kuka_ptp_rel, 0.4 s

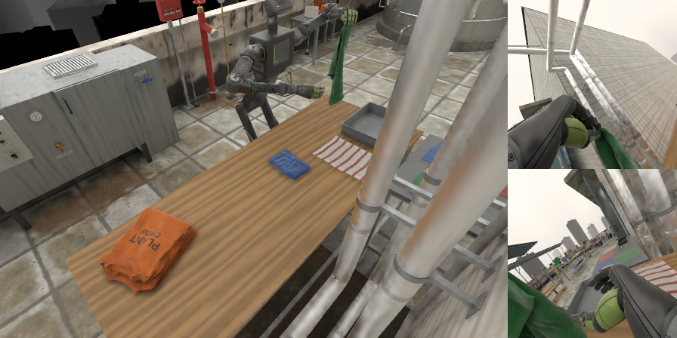R joints 72 66 -91 122 149 18 1, 492 -99 297, 22 94 -25, 97 -17 18, 49, tips 14 15 124, 21 79 126, 4 79 126, -13 79 122, -28 81 110. L joints 146 64 -122 113 28 8 91, 478 126 600, 54 -70 -46, -28 36 -89, 0, tips 14 -39 125, 22 -51 126, 4 -52 126, -12 -47 122, -28 -49 109. Torso joints 462. Base. Camera 1356 -1458 1113, -54 49 -68, 70 71 -4

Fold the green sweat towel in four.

R: PTP_REL {A1 -5.17, A2 -0.28, A3 8.32, A4 -3.92, A5 -5.49, A6 -10.37, A7 5.90}
L: PTP_REL {A1 -3.38, A2 -2.19, A3 0.05, A4 -8.74, A5 -0.30, A6 18.62, A7 1.65}
